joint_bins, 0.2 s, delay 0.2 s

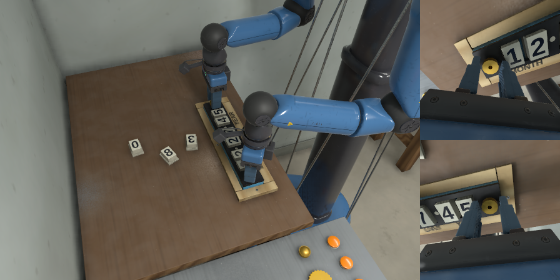R joints -12 -20 120 0 -100 -162, 303 -169 53, 0 0 -100, -12 -99 0, 33. L joints -20 -15 116 0 -101 161, 327 125 53, 0 0 -100, -63 -78 0, 33. Torso joints 827. Base. Camera 640 577 782, -26 -61 -75, -92 40 0

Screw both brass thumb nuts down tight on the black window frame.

128 128 128 129 129 185 46 128 128 128 128 128 69 44 128 128 128 128
